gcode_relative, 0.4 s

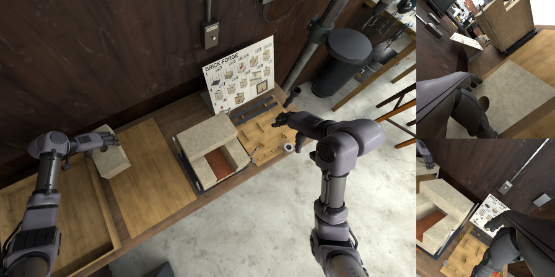R 450 -270 362, 0 0 -100, 86 50 0, 96, tips 15 -12 123, 26 104 125, 5 107 125, -16 106 122, -40 102 103. L 468 474 148, 2 6 -100, -57 82 4, 96, tips 15 9 123, 27 -115 118, 5 -115 120, -17 -115 117, -40 -105 101. Base. Head 0 68. Camera 216 0 934, 37 0 -93, 0 -100 0

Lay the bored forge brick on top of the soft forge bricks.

T1 G91 G1 X0.0 Y0.0 Z0.0 A0.0 B0.0 C0.0 S95.8
T2 G91 G1 X11.6 Y-43.3 Z82.1 A-0.2 B0.0 C12.3 S94.0
